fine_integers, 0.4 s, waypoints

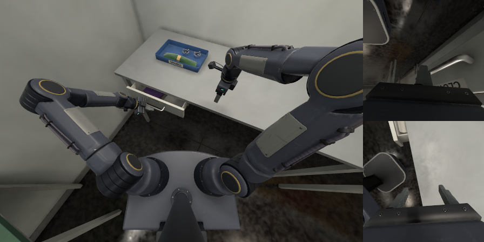R 451 -202 982, 9 0 -100, 86 -50 8, 80. L 494 210 761, 19 -61 -77, 98 10 17, 0. Base. Head 0 63. Camera 36 0 1487, 45 0 -89, 0 -100 0
45050,-20249,98215,26767,15474,1180,7965,49414,21041,76093,17311,17962,-4362,0,0,0,0,-16,11002

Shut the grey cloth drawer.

45034,-20194,98293,26788,15486,1216,7965,53211,19435,76293,17235,17959,-4277,0,-4,22,3,-23,10993
